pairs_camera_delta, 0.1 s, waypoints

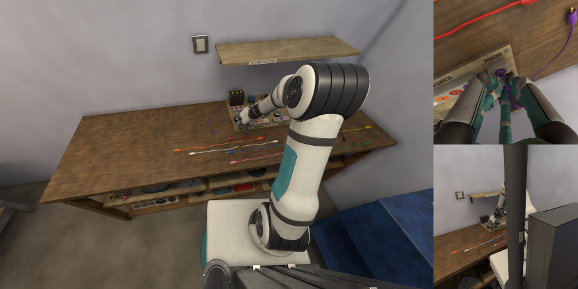R 155 -154 911, -23 5 97, -35 -94 -4, 7, tips 0 -11 143, 11 -4 148, 7 9 146, -7 9 146, -10 -4 148. Base. Camera 723, 0 -58 -81

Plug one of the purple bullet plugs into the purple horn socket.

position x=+0 y=+4 z=+4 rotation rx=-0.1 ry=+0.0 rz=+0.0 grip=-7 thumb thumb_x=+1 thumb_y=+15 thumb_z=-9 index index_x=-34 index_y=+6 index_z=-26 middle middle_x=-9 middle_y=-15 middle_z=-10 ring ring_x=+9 ring_y=-15 ring_z=-11 little little_x=+33 little_y=+4 little_z=-24 | base forward=+0 left=+0 turn_left=+0.0
